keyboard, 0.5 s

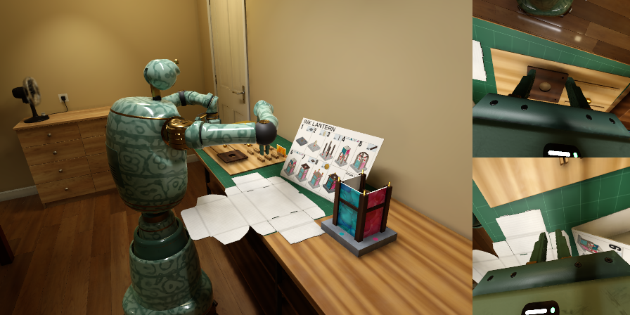R 106 540 1340, 0 100 -1, 91 0 40, 18. L -151 521 1506, 0 100 1, -41 -1 91, 60. Base. Camera 660, -2 39 92, 100 6 0

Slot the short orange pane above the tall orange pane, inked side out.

B 45 11 0.4
